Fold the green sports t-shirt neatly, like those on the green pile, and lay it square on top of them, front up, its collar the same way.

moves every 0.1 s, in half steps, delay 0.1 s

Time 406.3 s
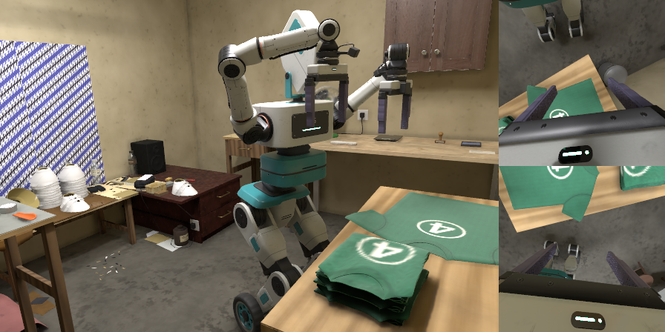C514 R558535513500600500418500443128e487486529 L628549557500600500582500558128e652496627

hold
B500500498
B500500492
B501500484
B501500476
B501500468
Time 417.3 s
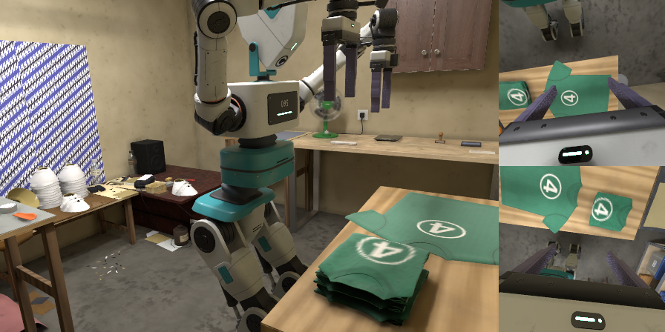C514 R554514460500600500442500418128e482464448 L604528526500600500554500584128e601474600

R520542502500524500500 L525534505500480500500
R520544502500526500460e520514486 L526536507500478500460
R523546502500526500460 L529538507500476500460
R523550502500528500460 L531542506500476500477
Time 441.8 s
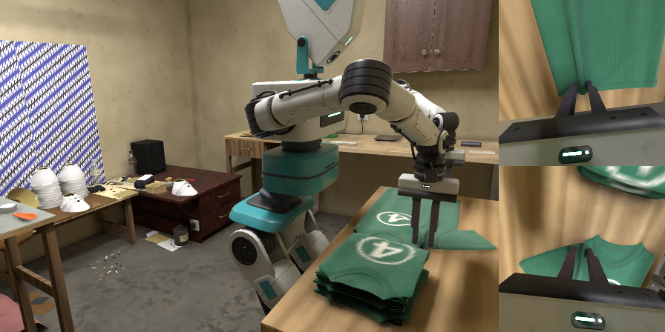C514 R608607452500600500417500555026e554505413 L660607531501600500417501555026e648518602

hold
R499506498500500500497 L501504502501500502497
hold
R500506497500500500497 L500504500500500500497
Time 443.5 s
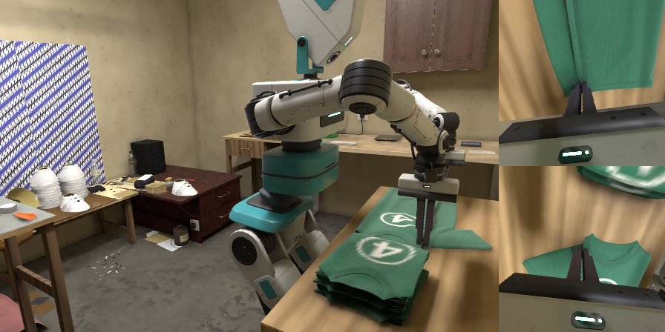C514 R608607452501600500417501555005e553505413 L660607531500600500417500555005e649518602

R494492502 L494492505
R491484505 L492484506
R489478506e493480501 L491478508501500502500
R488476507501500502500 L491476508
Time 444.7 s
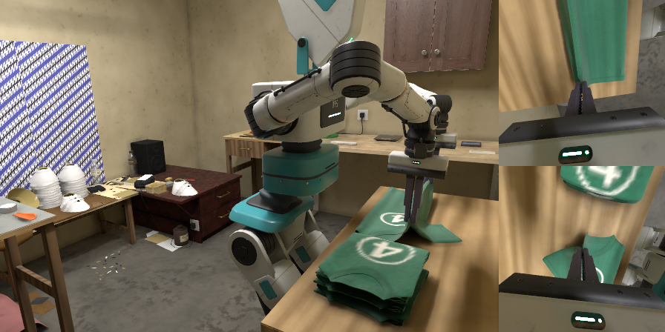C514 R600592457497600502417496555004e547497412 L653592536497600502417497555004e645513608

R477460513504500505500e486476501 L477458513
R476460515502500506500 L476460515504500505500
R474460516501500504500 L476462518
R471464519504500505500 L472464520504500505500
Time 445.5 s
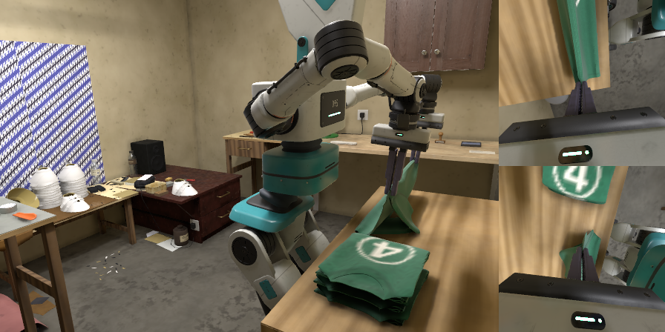C514 R588575464491599505417490555004e541488412 L641575543492600505417490555004e641510615

R468478521504500505500 L468478521
R471484519502500506500 L473484517502500506500
R476488518502500506500 L476488518502500506500
R479490515504500505500 L477490516504500505500
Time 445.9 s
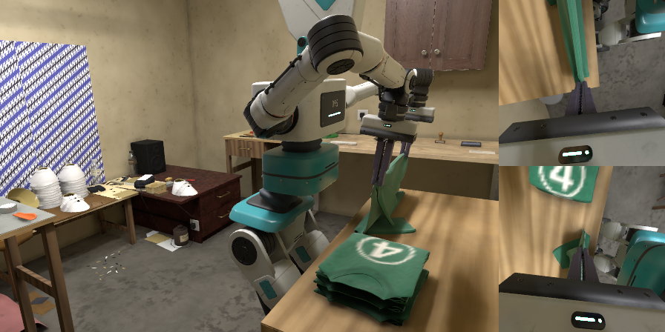C514 R582570469488599508418486555004e538486412 L634570548489599507417486555004e639510618

R479490512504500505500e491492502 L480490514504500505500
R480492511 L482492512504500505500
R483494511501500504500 L483494511503500503500
R488496510503500503500 L486496509503500503500
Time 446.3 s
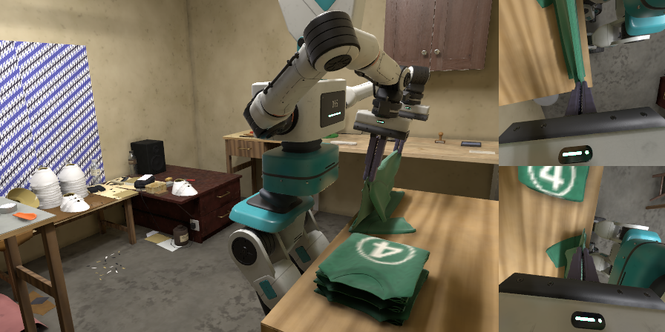C514 R577568472485598510418483555004e536485412 L630568551485598510418483554004e638510619

R488498507503500503500 L488496507503500503500
R489498506503500503500 L489498506503500503500
R491498505 L494500505
L497500503501500502500
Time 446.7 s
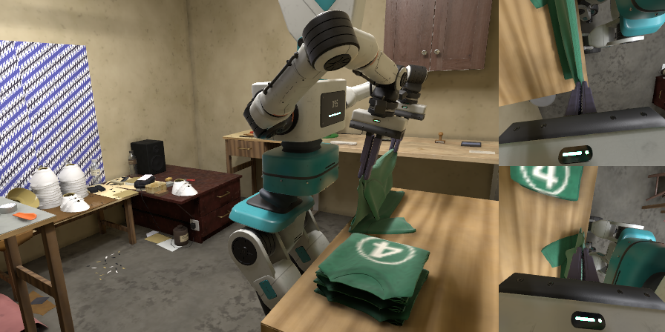C514 R574567474483598511419480554004e536485412 L627567553484598511418480554004e637510620

R498500501 L498500501
hold
hold
hold
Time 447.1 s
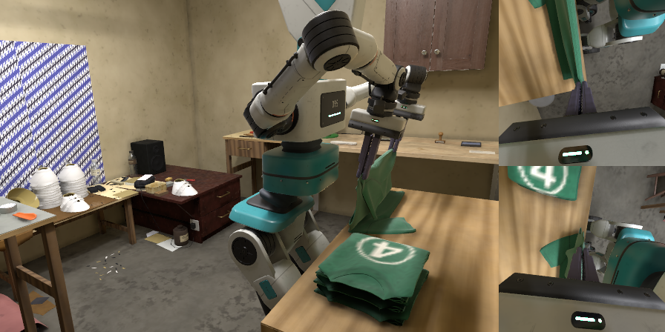C514 R574567474483598511419480554004e536484412 L627567553483598512418479554004e637510620

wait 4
R498498501503500503500 L497498503503500503500
R495498504504500507500 L495498504504500507500e500490497
R493496504505500509500 L494496505505500509500e502490493
R491496505507500512500 L491494505506500511500
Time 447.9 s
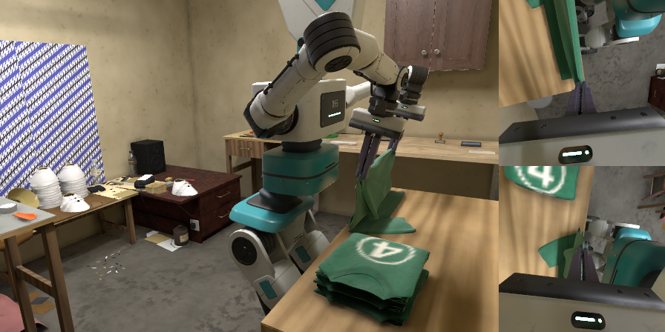C514 R573567475480597513419476554004e537485412 L626567554480597513419476554004e637510620

R491494508510500512500 L488494507510500512500
R488494507509500514500 L488494507510500512500
R488494507509500514500 L489494506509500514500
R488494507507500512500 L491496508509500514500
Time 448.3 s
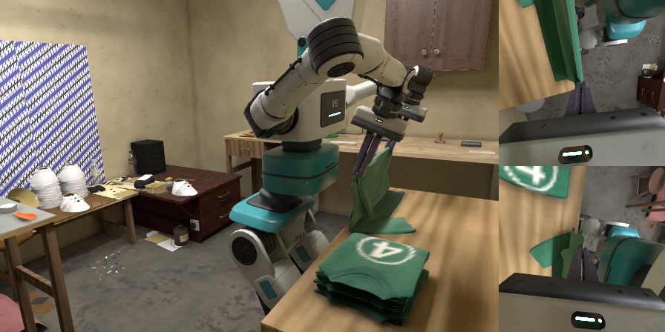C514 R571566476471594519422465552004e538487411 L623565555471594519422466552004e639508617

R492496506506500511500 L492496506506500511500
R495498504504500507500 L494496505505500506500
R496498501503500503500
hold
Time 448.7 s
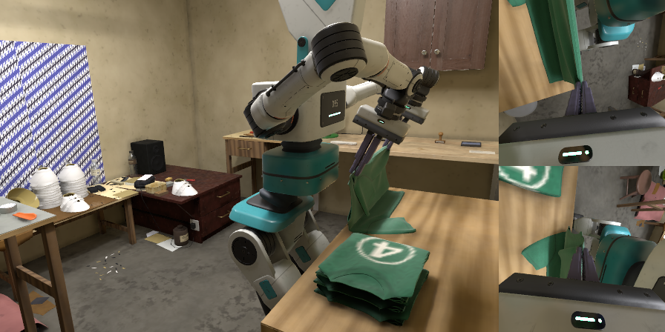C514 R569565477465591523425458551004e540489411 L622565556465591523424458550004e640508616

R500500500
hold
hold
hold
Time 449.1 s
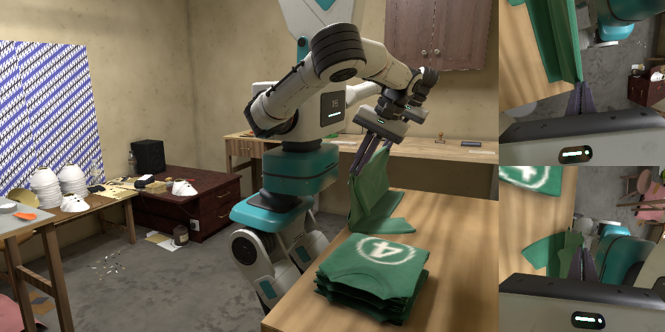C514 R569565477465591523424458550004e539490411 L622565556465591523424458550004e640508615

hold
hold
hold
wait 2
R500508500501500502500 L500508500501500502500
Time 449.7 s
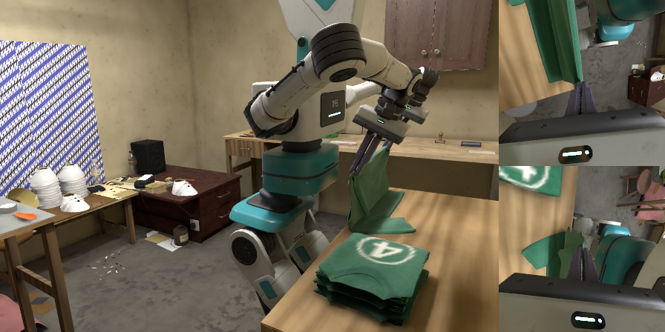C514 R569565477465591523424458551004e539490411 L622565556465591523424458550004e640508615

R500514500 L500516500
R502518499503500503500 L502518499501500502500
R503518497 L503516497501500502500
R508516494500500503500 L508516494501500504500
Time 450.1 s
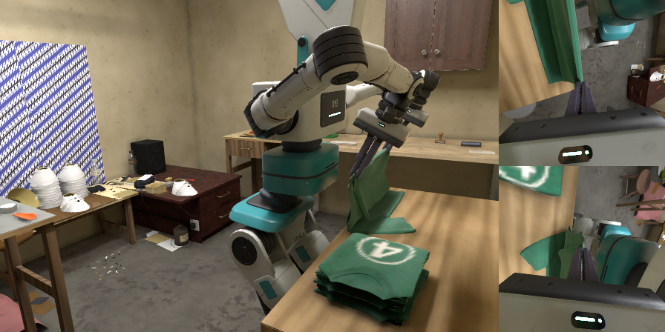C514 R569567477464590524425457550004e540491410 L622567556464590524425457550004e641509615

R512514493500500503500 L512516493
R517514489503500503500 L518514490501500502500
R521514485e510508502 L523512487
R523514484501500502500 L524514482501500502500
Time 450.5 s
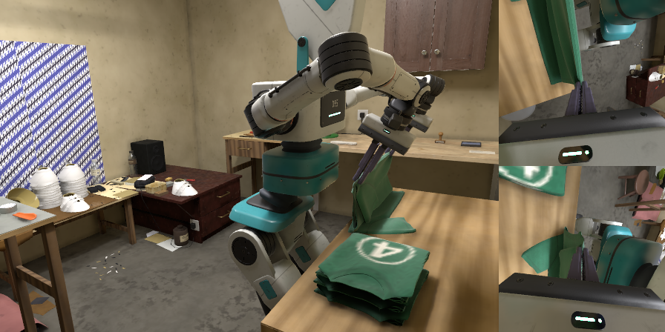C514 R572571475462589525426455550004e542494410 L625571555462589525426455549004e642510613

R521514485501500502500 L523516484503500503500
R520518486503500503500 L520518486503500503500
R518522488503500503500 L517520489503500503500e509498482
R515524490501500504500 L515524490e507496484
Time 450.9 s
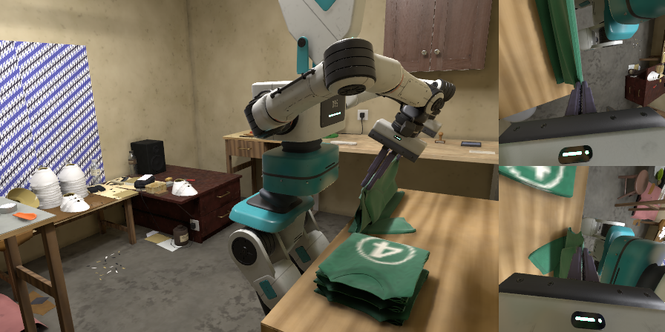C514 R577574472461588526427453549004e545497410 L629574551460588526427452548004e645510608

R514524491501500504500 L515524490503500503500e509502485
R514524491503500503500 L514526491
R515526490503500503500 L514526491503502503500
R515526490503500503500 L515524490503502503500
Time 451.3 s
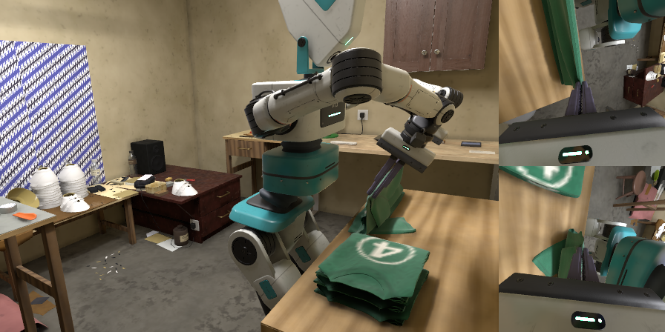C514 R580579470458586528428450548004e548501411 L633579549458586528428450547004e647511604

R515524490503500503500 L517524489503500503500
R517524489503500503500 L517524489503500503500
R517524489503500503500 L515524490501500504500
R517526489501500504500 L515524490501500504500
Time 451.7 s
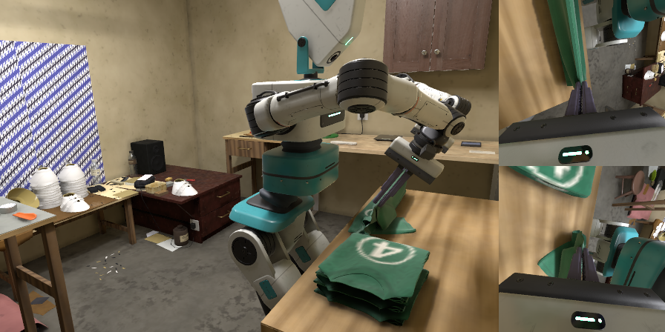C514 R583585468456585530430447547004e552505411 L636585547456585530429447547004e649513598

R517524489501500504500 L517524489504500505500
R517524489504500505500 L518524488
R518522488 L517522489503500503500
R517520489503500503500 L518522490503500503500
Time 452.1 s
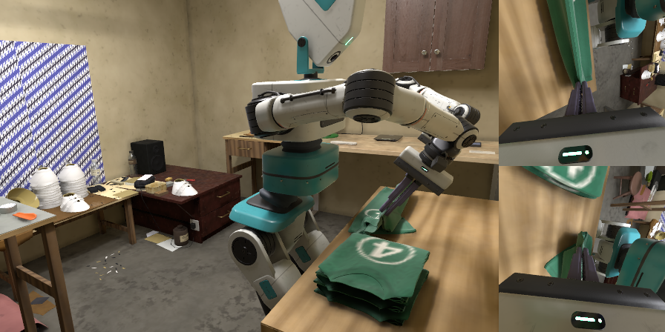C514 R587590465453583531431443546004e555510413 L640590544453583531431444546004e651515593

R517520489501500504500 L520520489503500503500
R518520488503500503500 L518520488503500503500
R520518486501500502500 L518518488
R520516486501500502500 L518516488501500502500
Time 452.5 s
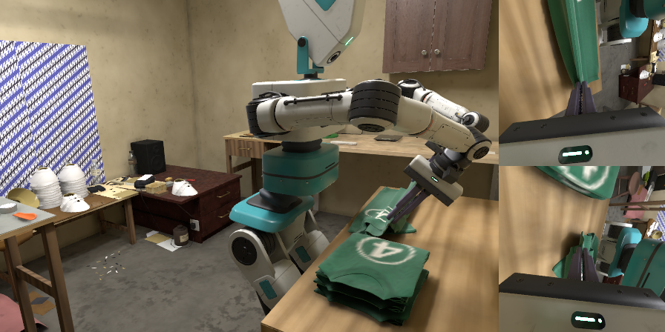C514 R591595463451581533433441545004e558515415 L644595542451580533433441545004e653518587

R518516488501500502500 L518516488501500502500
R518516488503500503500 L520516486501500502500
R518516488 L520516489501500502500
R518516488500500503500 L518514488501500502500
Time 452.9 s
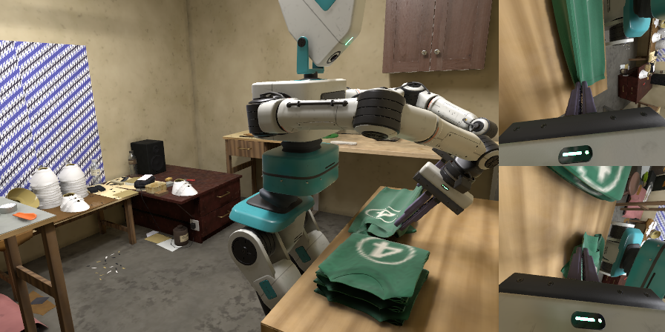C514 R595598460449579534434439544004e562519417 L648598539449579534434439544004e654520581

R518514488500498503500 L518512488501500502500
R518512488 L518512488501500502500
R517510489501500502500 L517512489501500502500
R517510489 L517510489501500502500e501504470
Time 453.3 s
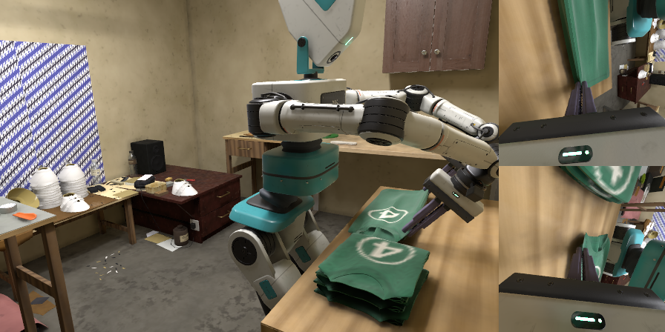C514 R599601457448578534435438543004e565522420 L652601536448578534435438543004e654523576

R515510490501500502500 L517510489501500502500
R515508490 L515508490
R514508491501500502500 L512508493501502502500
L509504495
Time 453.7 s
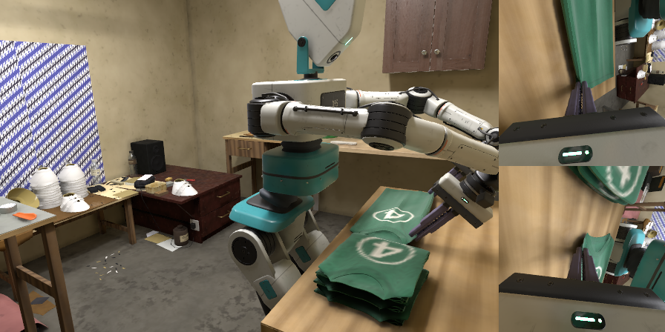C514 R603603455447577535436437543004e568525424 L655603534447577535436436543004e654524570

hold
R500500500
hold
R500500500500500500518 L500500500500498500519
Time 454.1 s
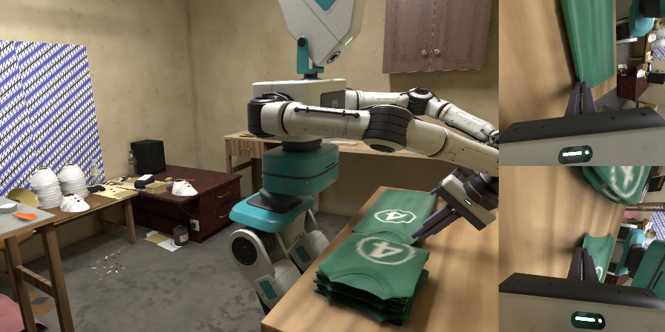C514 R604604454447577535436436543004e569527425 L656604533447577536436436543004e654525568

R500500500
hold
hold
hold
